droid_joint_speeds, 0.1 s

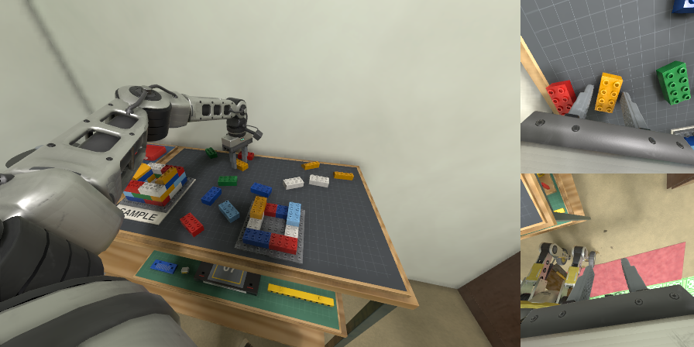R joints 144 72 -126 119 -69 97 24, 343 -320 184, 0 0 -100, 33 -94 0, 48. L joints 100 44 -121 49 -68 77 -96, 555 435 33, 0 0 -100, -99 11 0, 48. Torso joints 318. Base. Camera 113 48 406, 67 44 -59, 55 -84 0

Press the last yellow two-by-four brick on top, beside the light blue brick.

[0.00, -0.01, 0.00, 0.00, 0.00, 0.00, 0.00, 0.56, -0.02, -0.01, 0.01, -0.04, 0.01, 0.00, -0.02, 0.92, 0.000, 0.000, 0.000, 0.00]
